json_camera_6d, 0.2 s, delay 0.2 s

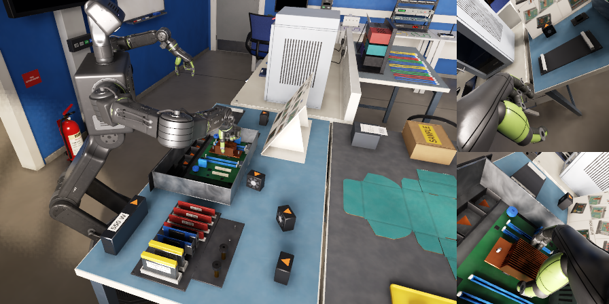R -9 -29 1274, -2 83 56, 32 -52 79, 65, tips 15 7 124, 24 87 125, 6 87 125, -10 40 65, -21 39 59. L -233 -424 1616, -3 83 55, -100 -5 3, 37, tips 15 -11 124, 15 -83 125, 6 -44 74, -10 -40 66, -21 -39 59. Base. Camera 745, 3 -83 -56
{"right": {"position": [-0.009, -0.029, 1.274], "rotation": [-0.949, -0.189, 0.253, 0.316, -0.522, 0.792], "gripper": 0.065, "thumb": [0.015, 0.007, 0.124], "index": [0.024, 0.087, 0.125], "middle": [0.006, 0.087, 0.125], "ring": [-0.010, 0.040, 0.065], "little": [-0.021, 0.039, 0.059]}, "left": {"position": [-0.233, -0.424, 1.616], "rotation": [-0.050, 0.553, -0.832, -0.998, -0.051, 0.026], "gripper": 0.037, "thumb": [0.015, -0.011, 0.124], "index": [0.015, -0.083, 0.125], "middle": [0.006, -0.044, 0.074], "ring": [-0.010, -0.040, 0.066], "little": [-0.021, -0.039, 0.059]}, "base": [0.000, 0.000, 0.000]}

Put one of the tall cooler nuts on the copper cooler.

{"right": {"position": [-0.008, -0.048, 1.262], "rotation": [-0.949, -0.190, 0.253, 0.316, -0.522, 0.792], "gripper": 0.065, "thumb": [0.015, 0.007, 0.124], "index": [0.024, 0.087, 0.125], "middle": [0.006, 0.087, 0.125], "ring": [-0.010, 0.040, 0.066], "little": [-0.021, 0.039, 0.060]}, "left": {"position": [-0.233, -0.424, 1.616], "rotation": [-0.050, 0.554, -0.831, -0.998, -0.050, 0.027], "gripper": 0.037, "thumb": [0.015, -0.011, 0.124], "index": [0.015, -0.083, 0.125], "middle": [0.006, -0.043, 0.073], "ring": [-0.010, -0.040, 0.066], "little": [-0.021, -0.039, 0.059]}, "base": [0.000, 0.000, 0.000]}
